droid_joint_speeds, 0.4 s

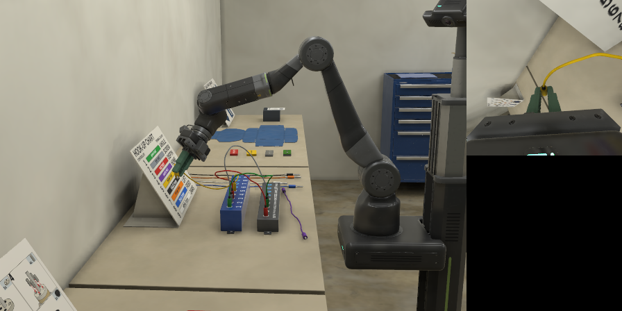R joints -1 34 71 44 51 16, 685 81 1023, 45 55 -71, -41 -58 -71, 12. Torso joints 406. Base. Camera 369 1689 1487, 9 -96 -25, -100 -8 -2

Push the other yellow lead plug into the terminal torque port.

[0.40, -0.43, 0.25, 0.30, 0.43, -1.67, 1.00, 0.000, 0.000, 0.000, 0.000]
